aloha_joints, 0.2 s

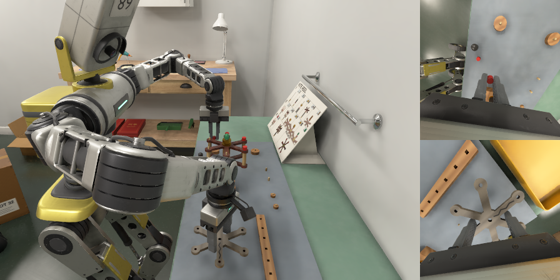R joints 104 45 -125 114 -91 63 -83, 390 -194 844, 0 0 -100, -51 -86 0, 62. L joints 105 67 -110 122 91 -81 -36, 365 269 917, 0 0 -100, 100 0 0, 14. Torso joints 386. Base. Camera 383 -717 1386, -3 90 -44, 100 3 0
[1.833, 1.164, -1.925, 2.133, 1.595, -1.419, -0.620, 0.13, 1.822, 0.781, -2.189, 1.991, -1.582, 1.102, -1.452, 0.57, 0.386, 0.000, 0.000, 0.000]

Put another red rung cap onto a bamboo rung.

[1.923, 1.119, -1.866, 2.140, 1.710, -1.511, -0.575, 0.00, 1.821, 0.782, -2.189, 1.991, -1.582, 1.102, -1.453, 0.53, 0.386, 0.000, 0.000, 0.000]
